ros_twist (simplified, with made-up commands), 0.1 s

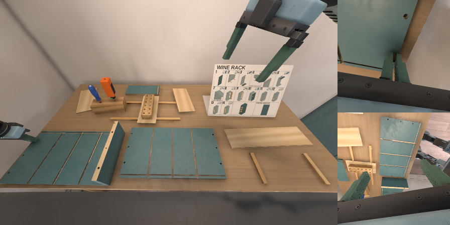R 462 -189 423, -6 17 -98, -94 -35 0, 108. L 447 697 34, 18 0 -98, 0 100 0, 6. Base. Head 0 50. Camera 184 0 564, 64 0 -77, 0 -100 0

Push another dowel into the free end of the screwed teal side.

right_twist: {linear: {x: 0.000, y: 0.000, z: 0.000}, angular: {x: 0.00, y: 0.00, z: 0.00}}
right_gripper: {position: 0.108}
left_twist: {linear: {x: 0.002, y: 0.000, z: 0.005}, angular: {x: -0.01, y: -0.03, z: 0.00}}
left_gripper: {position: 0.020}
cmd_vel: {linear: {x: 0.000, y: 0.000}, angular: {z: 0.00}}
head: {pan: 0.00, tilt: 0.00}
